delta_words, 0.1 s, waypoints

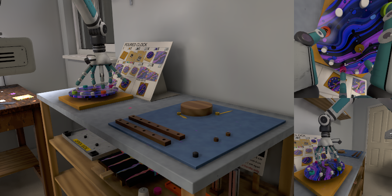R -226 211 1177, 0 100 0, -20 0 98, 124, tips 0 -72 147, 113 -36 129, 41 56 147, -41 56 147, -108 -35 133. Base. Camera 295, -1 24 97, 100 4 0

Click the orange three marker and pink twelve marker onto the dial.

R near 1 tipaway 0 close 15t500513500i497501503m494492500r506491500l498499498 B501500500
